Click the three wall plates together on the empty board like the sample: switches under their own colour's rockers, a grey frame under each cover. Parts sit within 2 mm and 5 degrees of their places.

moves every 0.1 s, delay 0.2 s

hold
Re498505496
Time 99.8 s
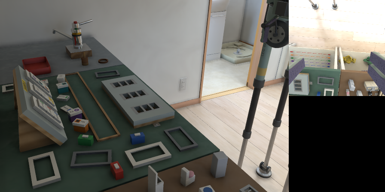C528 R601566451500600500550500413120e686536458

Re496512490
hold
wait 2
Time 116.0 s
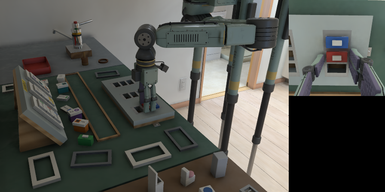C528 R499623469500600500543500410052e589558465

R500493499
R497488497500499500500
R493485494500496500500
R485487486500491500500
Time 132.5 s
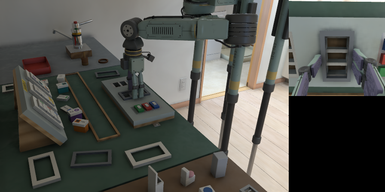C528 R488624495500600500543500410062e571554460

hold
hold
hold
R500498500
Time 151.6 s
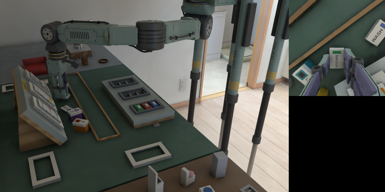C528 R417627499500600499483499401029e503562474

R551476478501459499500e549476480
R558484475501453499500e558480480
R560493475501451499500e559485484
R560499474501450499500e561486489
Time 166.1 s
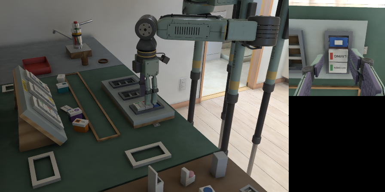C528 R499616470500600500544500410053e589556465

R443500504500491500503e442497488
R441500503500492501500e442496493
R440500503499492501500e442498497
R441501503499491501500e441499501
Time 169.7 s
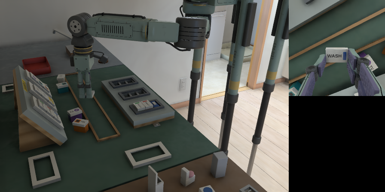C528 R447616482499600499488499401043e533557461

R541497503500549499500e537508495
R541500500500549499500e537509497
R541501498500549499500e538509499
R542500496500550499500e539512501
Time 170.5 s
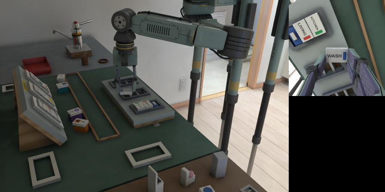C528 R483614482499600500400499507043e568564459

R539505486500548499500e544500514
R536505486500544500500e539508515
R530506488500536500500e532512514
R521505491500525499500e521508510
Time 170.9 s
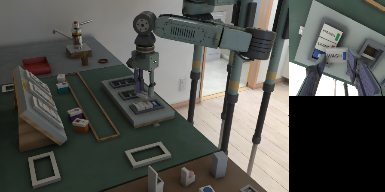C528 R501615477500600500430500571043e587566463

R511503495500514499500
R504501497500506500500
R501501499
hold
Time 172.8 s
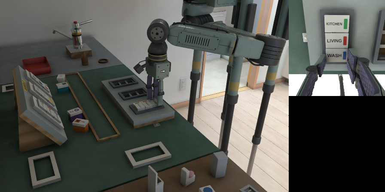C528 R509620473499600500458500591043e598573468

R500499499
R500501500
R500502500
R500502500
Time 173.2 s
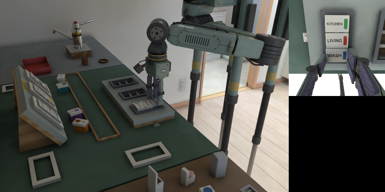C528 R509620473500600500458500591043e598573468

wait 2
R501500500
R501498500
hold
R500500500
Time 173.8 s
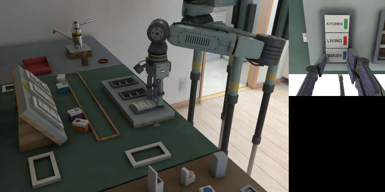C528 R509620473499600500458500591043e598573468

R500502500
R500503500
hold
hold
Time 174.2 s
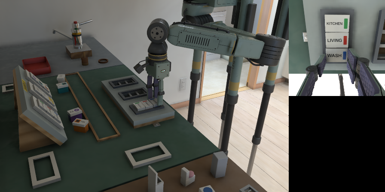C528 R509620473500600500458500591043e598573468

R500500500
R499498500
hold
R500500499
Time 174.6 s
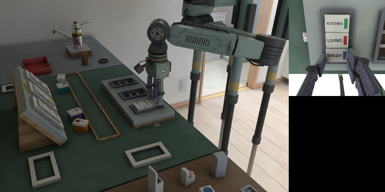C528 R509620473499600500458500591043e598573468

R500502499
R499503500
hold
hold
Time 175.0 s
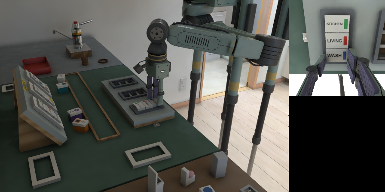C528 R509620473500600500458500591043e598573468

R500500500
R499498500
hold
R500500500
R500502500
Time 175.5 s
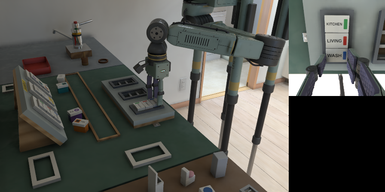C528 R509620473500600500458500591043e598573468

R499503500
hold
hold
R499500499
R499498499
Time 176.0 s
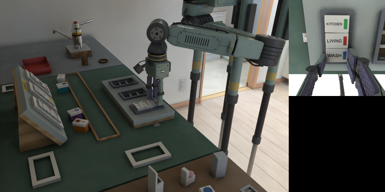C528 R509620473500600500458500591043e598574468

hold
R499500500
R499502500
R499503499
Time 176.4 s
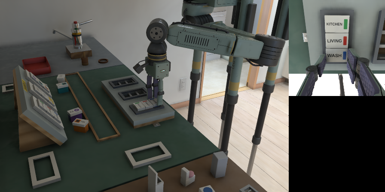C528 R509620473500600500458500591043e598573468

hold
hold
R499500499
R499498499
hold
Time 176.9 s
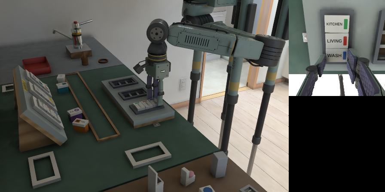C528 R509620473500600500458500591043e598574468

R499500499
R499502499e500497500
R499503500
hold
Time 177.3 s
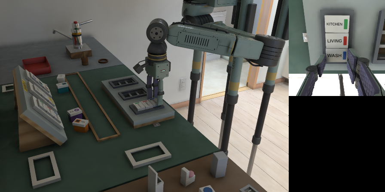C528 R509620473500600501458500591043e598574468

hold
hold
R499500499
R499498499
hold
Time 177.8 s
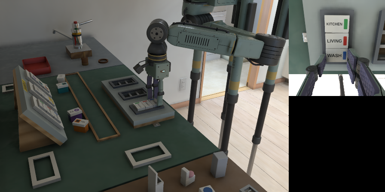C528 R509620473500600500458500591043e598573468

R499500499
R499502499
R499503499
hold
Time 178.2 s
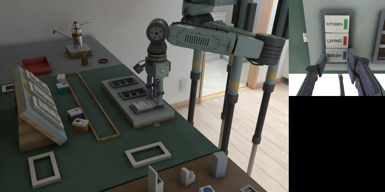C528 R509620473500600500458500591043e598573468

hold
R499500499
R499498499
hold
R499500499
R499502499
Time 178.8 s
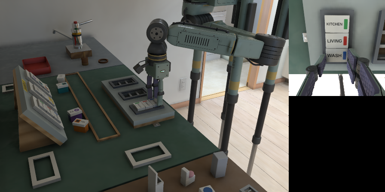C528 R509620473500600501458500591043e598573468

R499503499
hold
hold
R499500499
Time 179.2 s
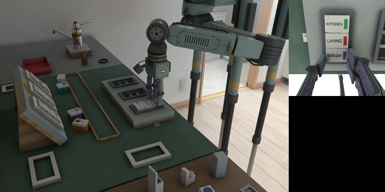C528 R509620473500600500458500591043e598573468

R499498499
hold
R499500499
R499502499
R499503499
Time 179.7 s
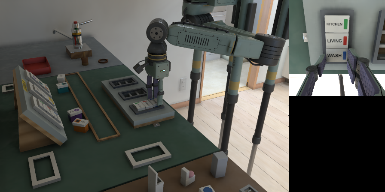C528 R509620473500600501458500591043e598573468

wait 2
R499500499
R499498499
hold
R499500499
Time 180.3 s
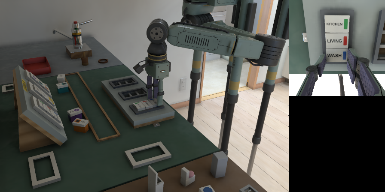C528 R509620473500600500458500591043e598573468

R499502499
R499503499
hold
hold
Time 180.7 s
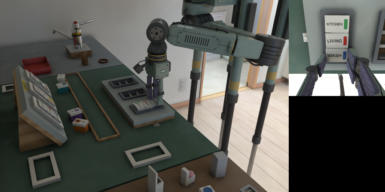C528 R509620473500600500458500591043e598573468

R498500499
R498498499
hold
R499500499
R499502499
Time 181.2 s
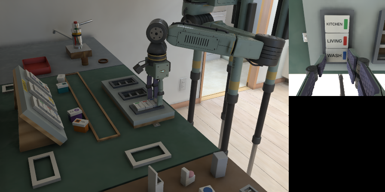C528 R509620473500600501458500591043e598573468

R498503499
hold
hold
R498500499
R498498499
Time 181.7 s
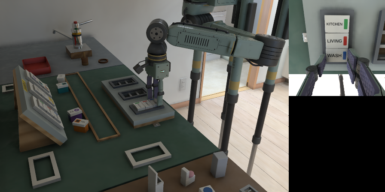C528 R509620473500600500458500591043e598573468

hold
R498500499
R498502499
R498503499
hold
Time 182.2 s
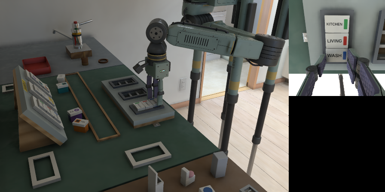C528 R509620473500600501458500591043e597573468

hold
R499503500
R500503500500501500500
R500504500
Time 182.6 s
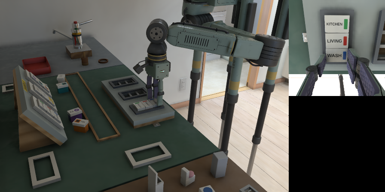C528 R509620473500600500458500591043e598573468

R500506500
R500509500e501500500
R500512500
R500513500
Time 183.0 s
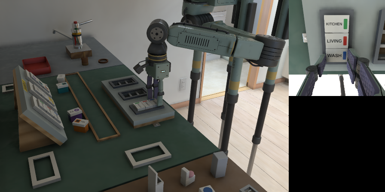C528 R509620473499600500459500591043e598574468

R500515500
hold
hold
R500508500
R500502500501500498510
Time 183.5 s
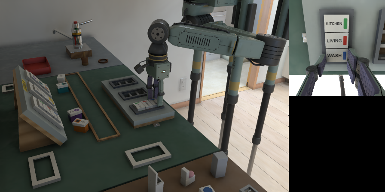C528 R509621473499600499459500591043e599573469

R500501500
R500499500
R500498500500500500500
hold
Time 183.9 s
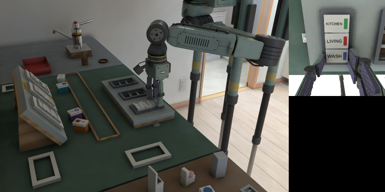C528 R509621473500600500459500591051e598573468

R500499500
R500497500
R500495500
R499492501500499500500
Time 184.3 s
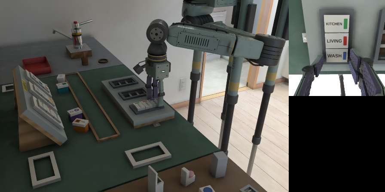C528 R509620473500600500459500591053e598573468

R495490504500495500500
R488489508500490500500
R475489514500482500500e473484488
R464490521500473500500e461477485
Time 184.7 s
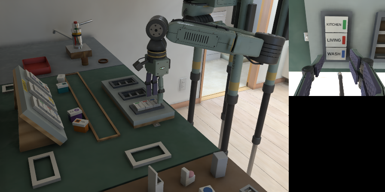C528 R508617474500600500456500590053e597571468

R455493527500466500500e449478484
R450495530500461500500e442479486
R447497532500459500500e437479490
R447500532500459501503e437480496
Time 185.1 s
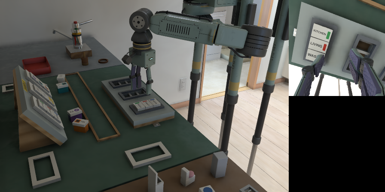C528 R493613483500600500425500567053e580563461

R446500532500459501500e437482501
R448500531500460501500e439485506
R448500532500459501500e439486511
R448501532500459501500e442488515
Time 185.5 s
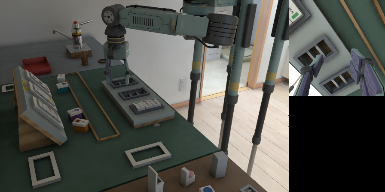C528 R470612497501600500401501511056e552553459

R447503532500459501500e443490519
R446504531500459501500e444493523
R448507530500459501500e447497526
R447509532500458501500e447500530
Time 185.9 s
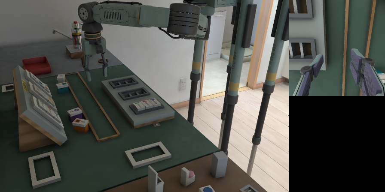C528 R447612511501600500413501450056e524548466

R448511531500460501500e451503532
R447512531500460501500e452506536
R452512527500463501500e459508535
R460510522499469501500e468508531
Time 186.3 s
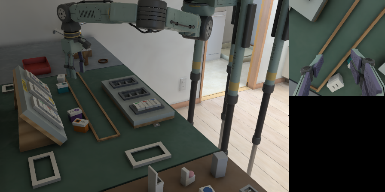C528 R423616525501600500458501409056e501547480

R472507515499477501500e478507523
R484505509500486501500e488503514
R493503503e496502505
R498500500500499501500
